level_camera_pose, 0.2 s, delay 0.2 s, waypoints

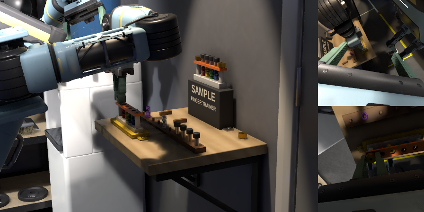R -121 363 1490, -1 100 0, 42 0 -91, 22. L -228 183 1614, 14 61 -78, -91 38 14, 110. Camera 443, -1 25 97, 100 2 0
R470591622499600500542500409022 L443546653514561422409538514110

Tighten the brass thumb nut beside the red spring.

R470591622500600499583500444032
